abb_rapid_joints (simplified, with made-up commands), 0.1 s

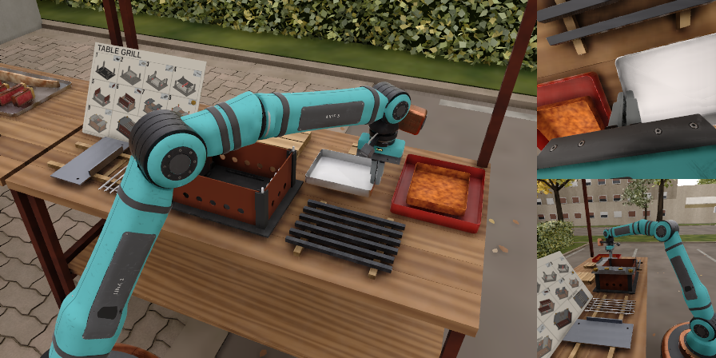R joints 20 25 74 0 80 -37, 853 -292 67, 0 0 -100, -28 96 0, 3. Base. Camera -106 -711 796, 62 52 -59, 64 -77 0
MoveAbsJ [20.2,24.9,74.4,0.1,80.4,-36.6], v10, fine, tool0;
g_MoveTo 2.6;
Set_base [0.0,0.0,0.0];

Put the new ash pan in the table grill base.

MoveAbsJ [20.3,24.9,73.7,0.6,81.4,-36.8], v30, fine, tool0;
g_MoveTo 0.0;
Set_base [-0.1,0.0,0.0];
